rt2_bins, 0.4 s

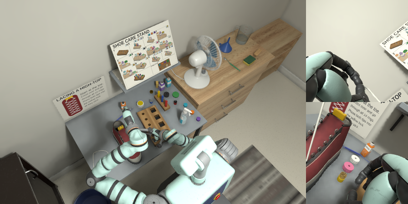R 450 -47 144, 11 26 -96, 99 -6 10, 6, tips 15 26 91, 15 53 92, 5 36 62. L 522 75 496, 71 -21 -67, -68 5 -73, 0, tips 15 -33 91, 17 -42 92, 5 -38 53. Base. Camera -18 365 1505, 42 -36 -83, -62 -78 3

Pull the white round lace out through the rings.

0 128 128 128 128 128 128 236 128 128 128 128 128 128 128 128 128 130 134 160 127 119 128 255 128 128 128 128 128 128 128 128 128 128 128 128
